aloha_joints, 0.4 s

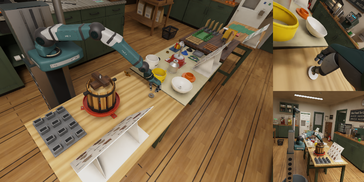R joints -35 68 60 15 0, 664 443 834, 1 1 -100, 82 57 1, 22, tips 15 28 125, 22 66 127, 4 64 126. Torso joints 649. Base. Camera 989 -292 1585, -39 59 -71, 75 65 13
[-0.613, 1.183, 1.040, 0.263, 0.003, 0.23, 0.015, 0.028, 0.125, 0.022, 0.066, 0.127, 0.004, 0.064, 0.126, 0.649, 0.000, 0.000, 0.000]

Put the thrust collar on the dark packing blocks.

[-0.586, 1.169, 1.082, 0.242, -0.001, 0.64, 0.015, 0.008, 0.124, 0.021, 0.085, 0.126, 0.004, 0.084, 0.125, 0.649, 0.000, 0.000, 0.000]
